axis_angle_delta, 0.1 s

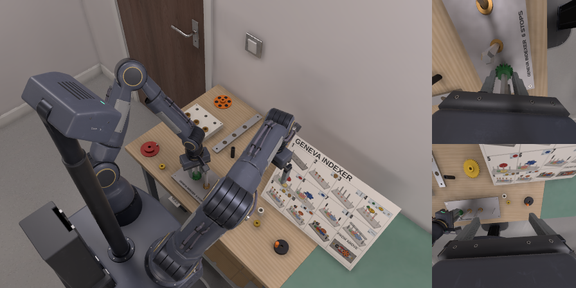R 454 -201 311, 0 0 -100, 0 -100 0, 110. L 380 85 51, 0 0 -100, -94 34 0, 36. Base. Camera -132 -559 1292, 43 44 -79, 72 -69 0

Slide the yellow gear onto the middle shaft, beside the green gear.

right position: 0.0 0.0 -3.9; gripper: 7.0
left position: 0.0 -0.1 2.5
base: 0.0 0.0 0.0
